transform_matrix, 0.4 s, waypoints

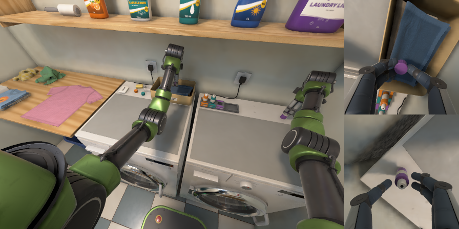R 799 -500 68, 0 0 -100, -82 57 0, 41, tips 0 -30 146, 12 29 147, -12 28 147. L 804 193 128, 6 1 -100, 98 21 6, 16, tips 0 18 145, 12 -16 146, -12 -15 146. Base. Camera 113 20 583, 66 19 -73, 27 -96 0
right matrix: -0.569 -0.822 -0.005 0.799 -0.822 0.569 -0.005 -0.500 0.007 0.001 -1.000 0.068; gripper: 0.041; thumb: 0.000 -0.030 0.146; index: 0.012 0.029 0.147; middle: -0.012 0.028 0.147
left matrix: -0.209 0.976 0.060 0.804 0.978 0.208 0.013 0.193 0.000 0.062 -0.998 0.128; gripper: 0.016; thumb: 0.000 0.018 0.145; index: 0.012 -0.016 0.146; middle: -0.012 -0.015 0.146
base: 0.000 0.000 0.000

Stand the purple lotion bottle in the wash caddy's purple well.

right matrix: -0.569 -0.822 -0.004 0.800 -0.822 0.569 -0.005 -0.500 0.006 0.001 -1.000 0.052; thumb: 0.000 -0.029 0.146; index: 0.012 0.028 0.147
left matrix: -0.209 0.976 0.060 0.804 0.978 0.209 0.012 0.193 -0.001 0.062 -0.998 0.128; gripper: 0.002; thumb: 0.000 -0.001 0.137; index: 0.012 0.004 0.138; middle: -0.012 0.001 0.140
